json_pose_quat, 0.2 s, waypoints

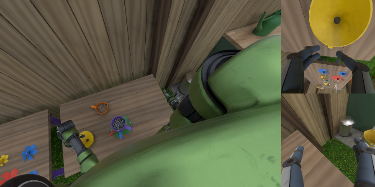R 317 -483 125, 55 -59 -60, -78 -62 -10, 126, tips 0 -75 146, 12 74 147, -12 74 147. L 364 393 103, 19 29 -94, -96 24 -12, 41, tips 0 30 145, 12 -29 146, -12 -28 146. Base. Camera 87 -30 987, 39 -22 -90, -49 -87 0
{"right": {"position": [0.317, -0.483, 0.125], "rotation": [0.155, 0.796, -0.406, 0.422], "gripper": 0.126, "thumb": [0.000, -0.075, 0.146], "index": [0.012, 0.074, 0.147], "middle": [-0.012, 0.074, 0.147]}, "left": {"position": [0.364, 0.393, 0.103], "rotation": [0.170, -0.615, 0.768, 0.055], "gripper": 0.041, "thumb": [0.000, 0.030, 0.145], "index": [0.012, -0.029, 0.146], "middle": [-0.012, -0.028, 0.146]}, "base": [0.000, 0.000, 0.000]}

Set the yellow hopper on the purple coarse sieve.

{"right": {"rotation": [0.155, 0.795, -0.406, 0.422]}, "left": {"position": [0.369, 0.424, 0.090], "rotation": [0.178, -0.585, 0.789, 0.067], "index": [0.012, -0.028, 0.146]}}
